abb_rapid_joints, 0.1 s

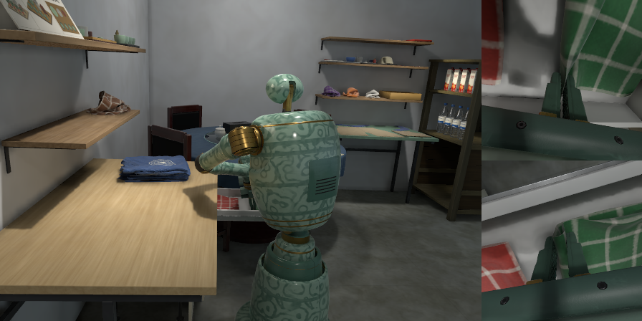R joints 70 22 -79 69 93 -105 -66, 545 -175 650, -10 -14 -99, -55 -81 17, 14. L joints 75 6 -102 90 89 -80 78, 374 -63 652, -10 -15 -98, -55 -82 18, 5. Torso joints 219. Base. Camera -1012 1104 1397, 77 -59 -26, -60 -80 5
T_ROB_R: MoveAbsJ [69.8,21.8,-78.7,68.5,93.2,-104.9,-65.6], vmax, fine, tool0;
T_ROB_R: g_MoveTo 14.3;
T_ROB_L: MoveAbsJ [74.6,6.1,-102.5,90.3,88.8,-79.8,78.0], vmax, fine, tool0;
T_ROB_L: g_MoveTo 5.1;
Set_torso [219.1];
Set_base [0.0,0.0,0.0];

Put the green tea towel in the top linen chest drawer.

T_ROB_R: MoveAbsJ [70.7,18.3,-79.5,63.6,93.9,-106.8,-65.6], vmax, fine, tool0;
T_ROB_R: g_MoveTo 7.3;
T_ROB_L: MoveAbsJ [73.3,8.3,-101.2,89.9,89.1,-77.3,73.5], vmax, fine, tool0;
T_ROB_L: g_MoveTo 2.0;
Set_base [0.1,0.1,0.0];
